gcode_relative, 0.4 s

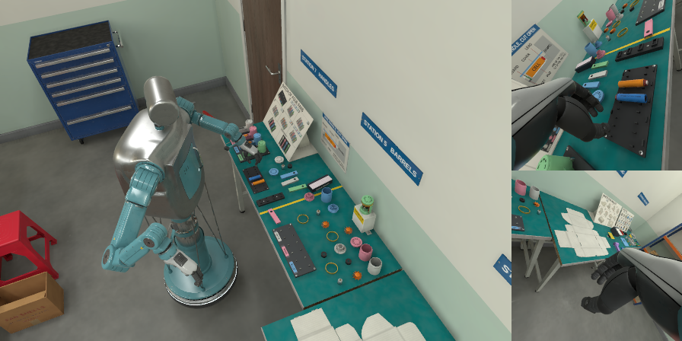R 287 -521 330, 1 0 -100, 91 -42 1, 38, tips 15 20 125, 21 73 125, 4 73 125. L 337 343 70, 6 -1 -100, -98 18 -7, 24, tips 15 -27 124, 21 -66 125, 4 -66 125. Base. Camera 712 -1126 1536, -17 68 -71, 98 17 -7

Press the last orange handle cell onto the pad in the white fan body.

T2 G91 G1 X13.5 Y-31.1 Z-0.2 A0.3 B-0.4 C-16.7 S24.3
